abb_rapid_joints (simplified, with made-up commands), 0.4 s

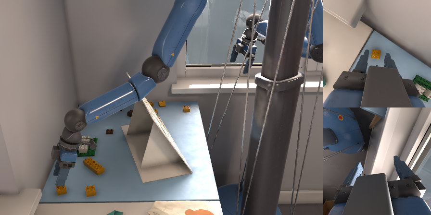R joints -13 -36 143 0 -93 -73, 261 -173 964, 24 6 -97, 97 -7 23, 94. L joints 89 25 51 4 -55 -10, 104 781 804, 6 36 -93, 99 -16 1, 48. Torso joints 774. Base. Camera -887 974 1570, 75 -46 -47, -53 -85 -1
T_ROB_R: MoveAbsJ [-13.3,-36.1,143.0,0.0,-92.7,-73.0], v10, fine, tool0;
T_ROB_R: g_MoveTo 94.0;
T_ROB_L: MoveAbsJ [88.8,24.6,51.4,4.0,-54.6,-9.9], v10, fine, tool0;
T_ROB_L: g_MoveTo 47.6;
Set_torso [774.0];
Set_base [0.0,0.0,0.0];

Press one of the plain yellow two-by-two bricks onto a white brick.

T_ROB_L: MoveAbsJ [88.9,24.6,51.0,4.0,-53.9,-10.0], v10, fine, tool0;
